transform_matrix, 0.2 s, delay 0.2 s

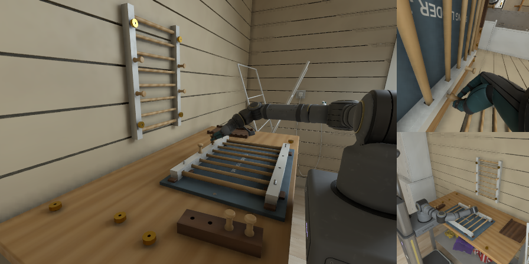R 533 -283 74, 81 -8 -58, 9 100 -2, 2, tips 13 28 105, 13 48 106, 5 38 54. Base. Camera 216 474 309, 45 -86 -24, -89 -46 0
matrix: -0.576 0.087 0.813 0.533 0.035 0.996 -0.082 -0.283 -0.817 -0.019 -0.576 0.074; gripper: 0.002; thumb: 0.013 0.028 0.105; index: 0.013 0.048 0.106; middle: 0.005 0.038 0.054
base: 0.000 0.000 0.000

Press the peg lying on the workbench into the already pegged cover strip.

matrix: -0.576 0.087 0.813 0.533 0.034 0.996 -0.082 -0.282 -0.817 -0.019 -0.577 0.072; gripper: 0.000; thumb: 0.013 0.035 0.103; index: 0.014 0.041 0.103
